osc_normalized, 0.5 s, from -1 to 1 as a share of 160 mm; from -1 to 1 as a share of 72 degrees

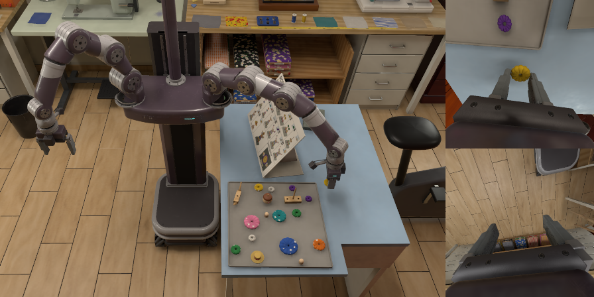R 323 -431 248, 0 0 -100, 0 100 0, 94. L 355 671 87, -2 11 -99, -99 12 3, 39. Base. Camera 1305 184 1374, -66 2 -75, 1 100 1

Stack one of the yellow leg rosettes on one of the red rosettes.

[0.000, 0.000, 0.000, 0.000, 0.000, 0.000, -1.00, -0.668, 0.200, 0.108, -0.033, -0.011, -0.171, 0.39, 0.000, 0.000, 0.000]
